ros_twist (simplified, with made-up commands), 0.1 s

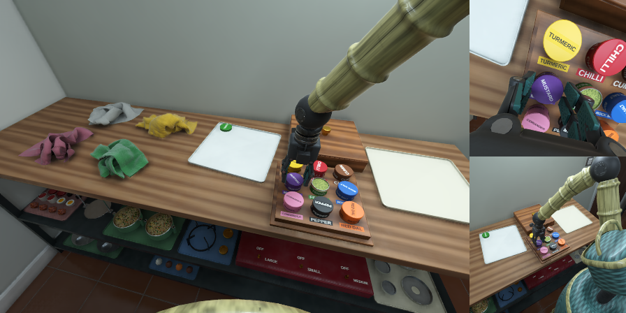R 601 -185 894, 0 0 -100, -21 -98 0, 56. Base. Head 1 41. Camera 135 1 1382, 75 2 -66, 2 -100 0

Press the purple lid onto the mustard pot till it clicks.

twist: {linear: {x: 0.000, y: 0.004, z: -0.014}, angular: {x: 0.00, y: 0.00, z: 0.00}}
gripper: {position: 0.046}
cmd_vel: {linear: {x: 0.000, y: 0.000}, angular: {z: 0.00}}
head: {pan: 0.00, tilt: 0.00}
